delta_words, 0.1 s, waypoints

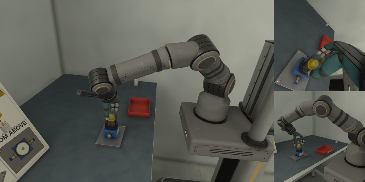R -83 407 584, -1 100 0, 27 0 96, 54, tips 13 6 105, 18 73 106, 4 73 105. Base. Camera 1371, 2 46 89, 100 -5 0

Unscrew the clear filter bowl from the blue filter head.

R right 2 down 2 near 1 cw 27 tipright 1 close 15t500510500i500491500m500490500 B501501500
